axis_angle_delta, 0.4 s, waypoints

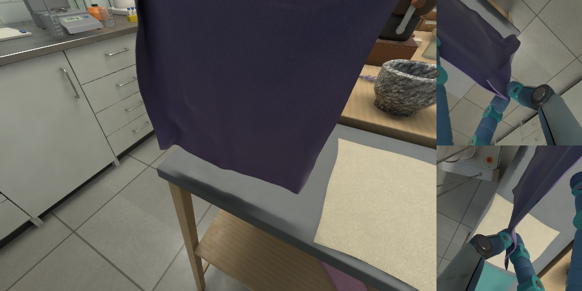R 320 -43 1136, -1 2 -100, 85 -53 -2, 0, tips 0 -2 124, 75 0 122, 0 5 127, -75 0 122. L 384 146 1138, 0 0 -100, -93 38 0, 0, tips 0 5 124, 85 0 118, 0 -8 124, -75 0 122. Base. Head 11 41. Camera 159 17 1124, 74 15 -66, 20 -98 0

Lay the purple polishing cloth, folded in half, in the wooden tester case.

right position: -2.0 -1.2 -3.8; rotation: 0.01 -0.01 1.00 3.6; thumb: 0.0 2.6 -2.1; index: 0.1 0.0 0.0; middle: 0.0 -4.4 -3.8; ring: 0.0 0.0 0.0
left position: -2.1 -1.1 -3.8; rotation: 0.01 -0.01 1.00 2.8; thumb: 0.0 -1.3 -0.8; index: 0.0 0.0 0.0; middle: 0.0 2.0 -1.2; ring: 0.0 0.0 0.0
head: -0.1 0.0
